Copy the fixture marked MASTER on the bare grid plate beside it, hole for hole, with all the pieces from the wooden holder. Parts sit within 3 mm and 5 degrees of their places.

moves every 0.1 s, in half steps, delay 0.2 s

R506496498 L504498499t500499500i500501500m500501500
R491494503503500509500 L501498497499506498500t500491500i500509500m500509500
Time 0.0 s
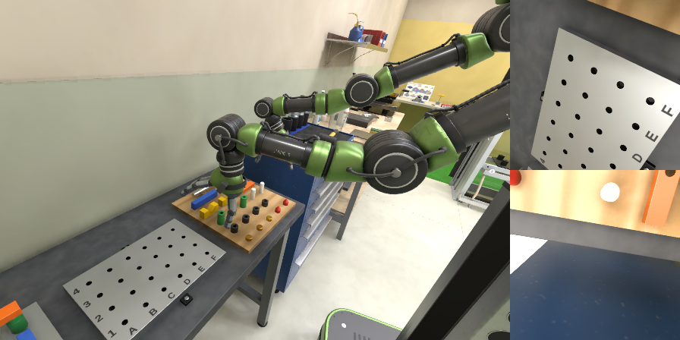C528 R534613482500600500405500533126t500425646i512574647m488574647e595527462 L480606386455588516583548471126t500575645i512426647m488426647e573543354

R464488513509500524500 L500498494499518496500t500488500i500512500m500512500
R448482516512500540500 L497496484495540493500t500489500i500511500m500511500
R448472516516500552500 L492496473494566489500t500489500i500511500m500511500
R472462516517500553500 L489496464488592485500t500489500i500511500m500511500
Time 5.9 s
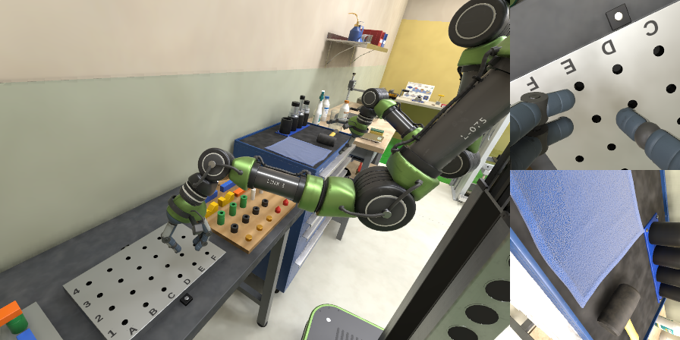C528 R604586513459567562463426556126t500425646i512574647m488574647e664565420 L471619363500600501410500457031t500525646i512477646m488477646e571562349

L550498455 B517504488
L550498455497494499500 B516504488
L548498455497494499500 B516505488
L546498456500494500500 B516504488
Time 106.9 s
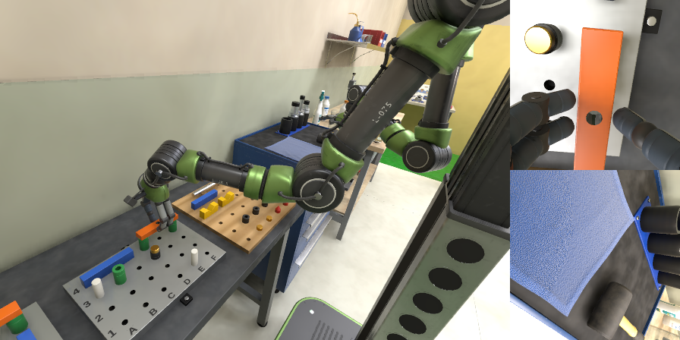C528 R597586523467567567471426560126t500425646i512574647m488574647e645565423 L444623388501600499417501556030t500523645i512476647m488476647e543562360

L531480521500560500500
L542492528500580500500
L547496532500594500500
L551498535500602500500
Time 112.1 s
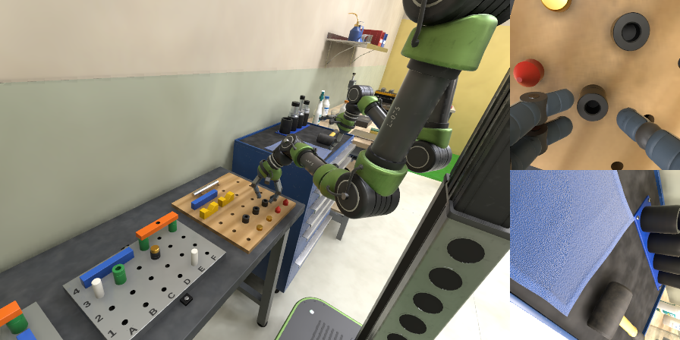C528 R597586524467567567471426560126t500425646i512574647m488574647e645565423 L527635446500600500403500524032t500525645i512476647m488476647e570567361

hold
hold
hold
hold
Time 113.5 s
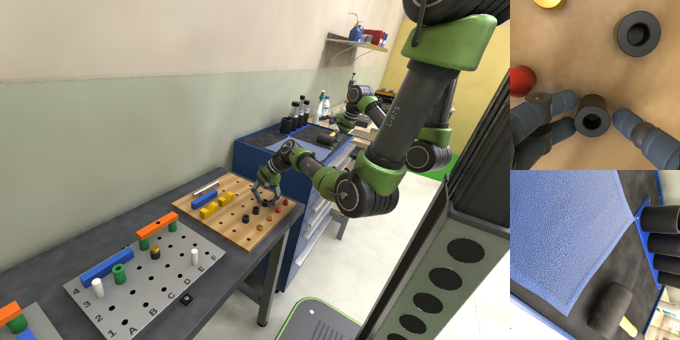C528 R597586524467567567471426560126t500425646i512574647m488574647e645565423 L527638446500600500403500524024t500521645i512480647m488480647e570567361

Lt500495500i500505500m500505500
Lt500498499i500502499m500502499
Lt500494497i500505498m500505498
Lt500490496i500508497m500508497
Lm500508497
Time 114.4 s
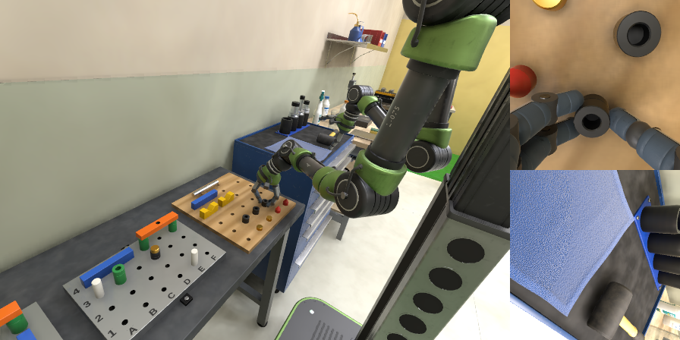C528 R597586524467567567471426560126t500425646i512574647m488574647e645565423 L527638446500600500403500524017t500517645i512483647m488483646e570567361

hold
hold
L501486497
L501472497
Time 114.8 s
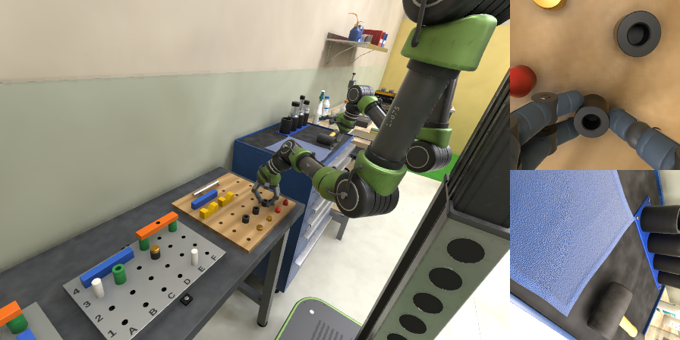C528 R597586524467567567471426560126t500425646i512574647m488574647e645565423 L527638446500600500403500524017t500517644i512483646m488483646e570567361

L501448497
L499428496
L492414488500498500500
L480412475500492500500
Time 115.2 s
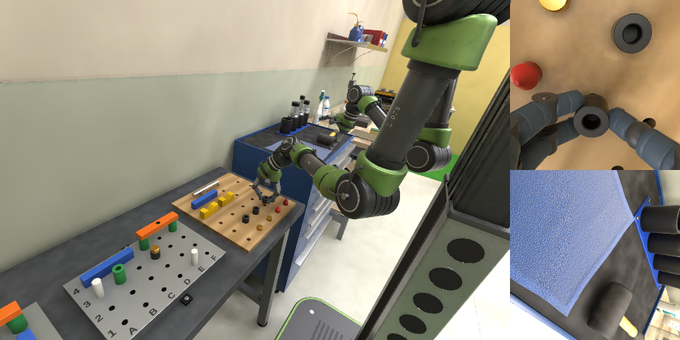C528 R597586524467567567471426560126t500425646i512574647m488574647e645565423 L527633446500600500403500524016t500517644i512483646m488484646e570567360

L460426453500484500500
L438446433500478500500
L417468411500472500500
L403486395500466500500
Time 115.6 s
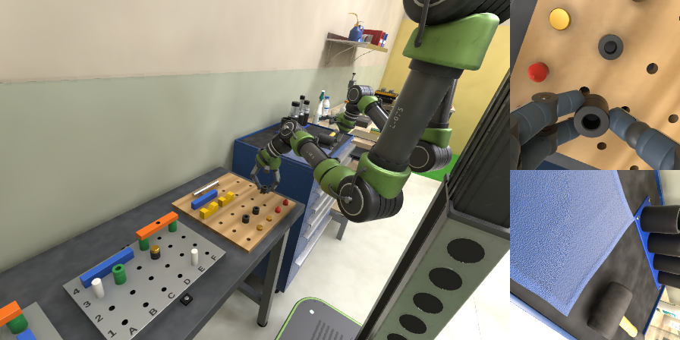C528 R597586524467567567471426560126t500425646i512574647m488574647e645565423 L522619441500600500402500519016t500517644i512484646m488484646e571567358

L396494386500462500500
L393498385498462501500
L393498385498462501500
L393500385498462501500
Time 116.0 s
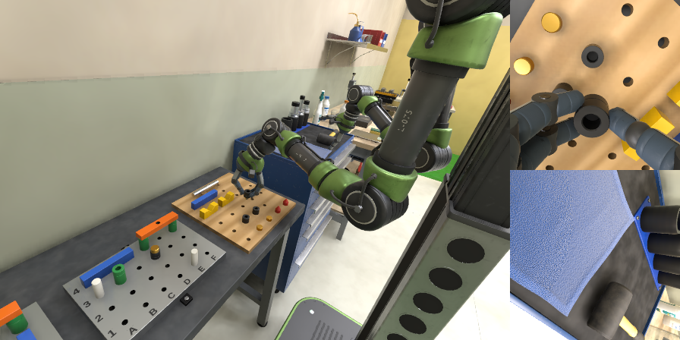C528 R597586523467567567471426560126t500425646i512574647m488574647e645565423 L505616424501600501400501499016t500517644i512484646m488484646e572568354

L393500383500462500500
L393500383500462500500
L393498383498462501500
L393498385498462501500
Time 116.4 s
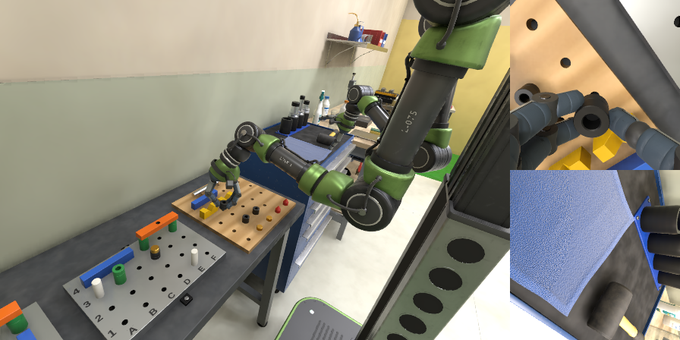C528 R597586523467567567471426560126t500425646i512574647m488574647e645565423 L484616402502600501403502474016t500517644i512484646m488484646e570568356

L393498385498462501500
L393498385498462501500
L391498384498462501500
L391498384498462501500
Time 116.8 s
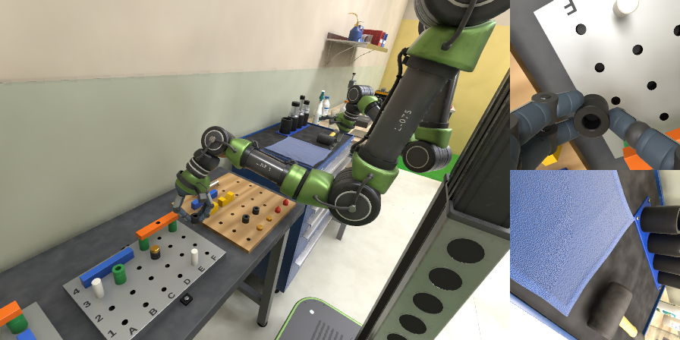C528 R597586523467567567471426560126t500425646i512574647m488574647e645565423 L468616385502600502410503456016t500517644i512484646m488484646e563567358

L391498384500462500500
L394498387500462500500
L401498395500464500500
L414496408498468501500
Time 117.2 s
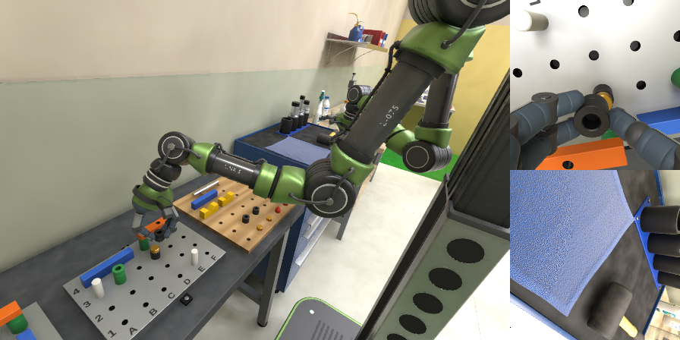C528 R597586523467567567471426560126t500425646i512574647m488574647e645565423 L449617366503600502423504437016t500517644i512484646m488484646e548564359

L435496430499476503500
L455496452499484503500
L479496476
L492496490
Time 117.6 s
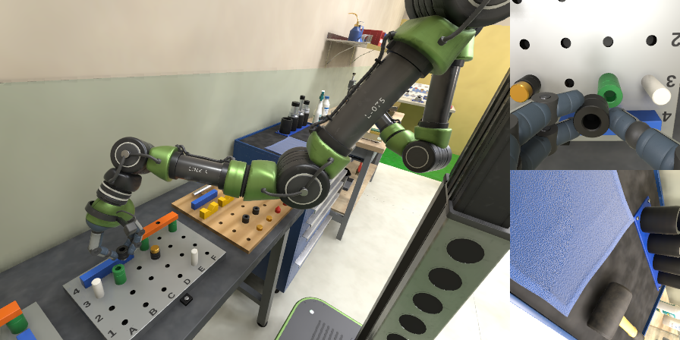C528 R596586523467567567471426560126t500425646i512574647m488574647e645565423 L435617351503600503435504424016t500517644i512484646m488484646e532558357

hold
hold
hold
Lt500492498i500509497
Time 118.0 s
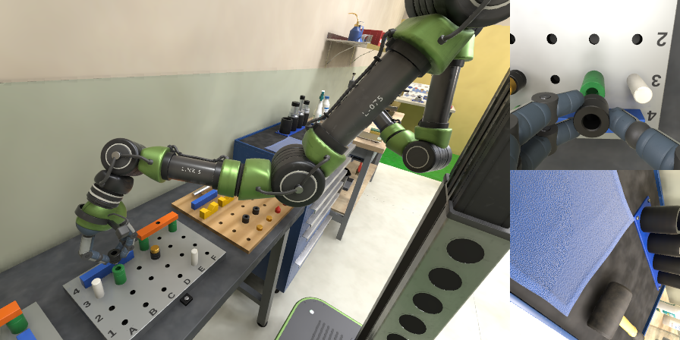C528 R597586523467567567471426560126t500425646i512574647m488574647e645564423 L433616349502600503437503423016t500517644i512484646m488484646e529557356

L503498501
hold
hold
L505504502
L506510504
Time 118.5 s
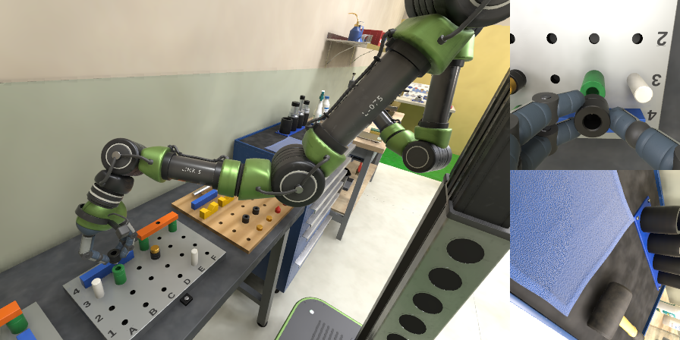C528 R597586523467567567471426560126t500425646i512574647m488574647e645565423 L433617349502600503437503423016t500517645i512484646m488484646e529557356

L505518502
L503520501
L502520499
L502518499
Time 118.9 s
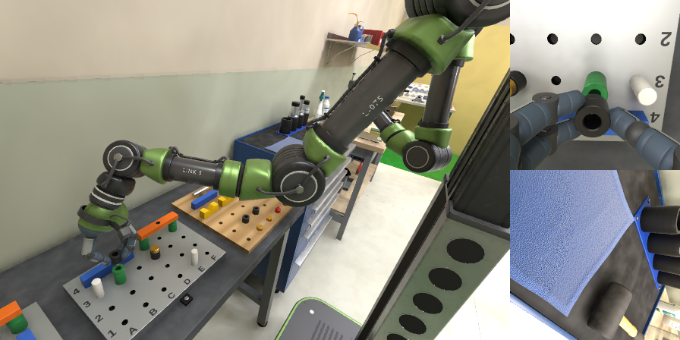C528 R597586523467567567471426560126t500425646i512574647m488574647e645565423 L433618349502600502437503423016t500517645i512484646m488484646e529557356

L503516501
L504514501
L503512501
L502512499
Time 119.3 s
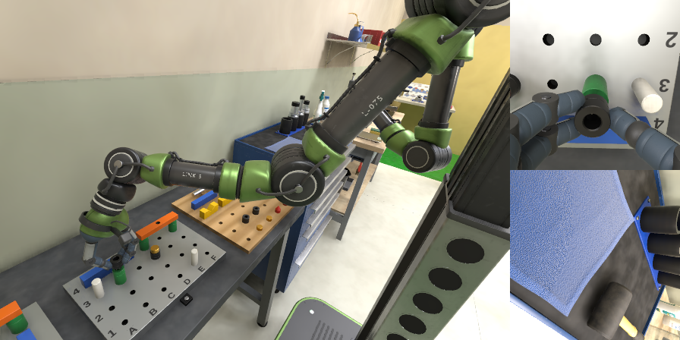C528 R597586523467567567471426560126t500425646i512574647m488574647e645565423 L433622349502600503437503423016t500517645i512484646m488484646e529557356

L502508499
hold
hold
Lt500493498i500506498m500505499
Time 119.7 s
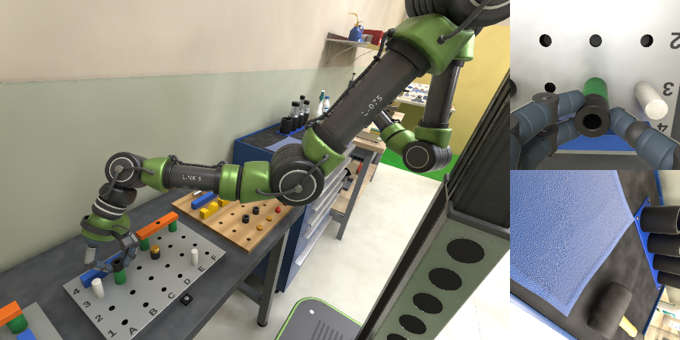C528 R597586523467567567471426560126t500425646i512574647m488574647e645565423 L433624349502600503437503423016t500517645i512484646m488484646e529557356

L503498501t500498499i500502499m500502499
L503496501t500501500i500499500m500499500
L503494501t500502500i500498500m500498500
L502484499t500503500i500497500m500497500
L504474501t500504500i500496500m500496500
L513456508500504500500
L526448520500508500500
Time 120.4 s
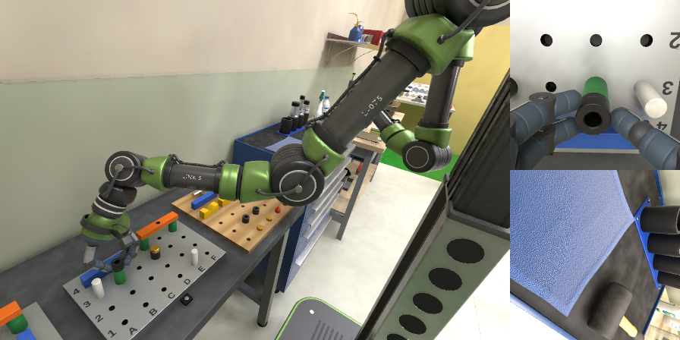C528 R597586523467567567471426560126t500425646i512574647m488574647e645565423 L433623349502600502437503423022t500520645i512481646m488481646e529557356

L550454544500516500500i500498500m500498500
L573468563500524500500
L599484586500534500500
L612492598500538500500
